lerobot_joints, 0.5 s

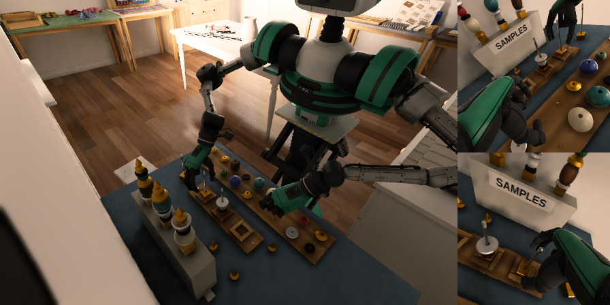R joints 51 48 -66 112 33 -60 72, 497 -85 82, 1 29 -96, 100 -1 0, 57, tips 15 11 124, 24 83 125, 6 83 125, -10 40 66, -22 39 59. L joints 42 74 -67 131 46 -38 48, 378 138 77, -7 -27 -96, -92 38 -3, 30, tips 16 -16 107, 16 -78 107, 6 -44 74, -10 -40 66, -22 -39 59. Torso joints 294. Base. Camera 797 381 702, -50 -56 -66, -75 66 1
{"right_j1.pos": 50.9, "right_j2.pos": 47.9, "right_j3.pos": -66.5, "right_j4.pos": 112.3, "right_j5.pos": 33.1, "right_j6.pos": -59.7, "right_j7.pos": 71.8, "right_grip.pos": 59, "right_thumb_x.pos": 14.6, "right_thumb_y.pos": 11.1, "right_thumb_z.pos": 123.9, "right_index_x.pos": 23.6, "right_index_y.pos": 82.5, "right_index_z.pos": 125.2, "right_middle_x.pos": 6.0, "right_middle_y.pos": 83.4, "right_middle_z.pos": 124.7, "right_ring_x.pos": -10.1, "right_ring_y.pos": 40.0, "right_ring_z.pos": 66.3, "right_little_x.pos": -21.6, "right_little_y.pos": 39.4, "right_little_z.pos": 59.3, "left_j1.pos": 42.2, "left_j2.pos": 74.2, "left_j3.pos": -67.0, "left_j4.pos": 130.7, "left_j5.pos": 45.7, "left_j6.pos": -38.3, "left_j7.pos": 48.4, "left_grip.pos": 32, "left_thumb_x.pos": 16.0, "left_thumb_y.pos": -15.7, "left_thumb_z.pos": 107.0, "left_index_x.pos": 16.2, "left_index_y.pos": -78.1, "left_index_z.pos": 107.3, "left_middle_x.pos": 6.2, "left_middle_y.pos": -43.9, "left_middle_z.pos": 74.2, "left_ring_x.pos": -9.9, "left_ring_y.pos": -40.2, "left_ring_z.pos": 65.8, "left_little_x.pos": -21.6, "left_little_y.pos": -39.2, "left_little_z.pos": 59.5, "t1.pos": 294.0, "forward.pos": 0.0, "left.pos": 0.0, "turn_left.pos": 0.0}

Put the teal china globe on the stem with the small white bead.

{"right_j1.pos": 59.8, "right_j2.pos": 47.7, "right_j3.pos": -65.0, "right_j4.pos": 124.9, "right_j5.pos": 39.7, "right_j6.pos": -76.0, "right_j7.pos": 70.7, "right_grip.pos": 60, "right_thumb_x.pos": 14.7, "right_thumb_y.pos": 10.8, "right_thumb_z.pos": 123.9, "right_index_x.pos": 23.6, "right_index_y.pos": 82.4, "right_index_z.pos": 125.1, "right_middle_x.pos": 6.0, "right_middle_y.pos": 83.1, "right_middle_z.pos": 124.8, "right_ring_x.pos": -10.2, "right_ring_y.pos": 39.8, "right_ring_z.pos": 66.3, "right_little_x.pos": -21.0, "right_little_y.pos": 39.5, "right_little_z.pos": 58.7, "left_j1.pos": 42.2, "left_j2.pos": 74.3, "left_j3.pos": -67.0, "left_j4.pos": 130.8, "left_j5.pos": 45.7, "left_j6.pos": -38.4, "left_j7.pos": 48.5, "left_grip.pos": 31, "left_thumb_x.pos": 16.1, "left_thumb_y.pos": -15.4, "left_thumb_z.pos": 106.5, "left_index_x.pos": 16.3, "left_index_y.pos": -78.2, "left_index_z.pos": 107.2, "left_middle_x.pos": 6.2, "left_middle_y.pos": -44.0, "left_middle_z.pos": 74.3, "left_ring_x.pos": -9.9, "left_ring_y.pos": -40.2, "left_ring_z.pos": 65.8, "left_little_x.pos": -21.4, "left_little_y.pos": -39.2, "left_little_z.pos": 59.6, "t1.pos": 293.6, "forward.pos": 0.2, "left.pos": 0.1, "turn_left.pos": 0.0}
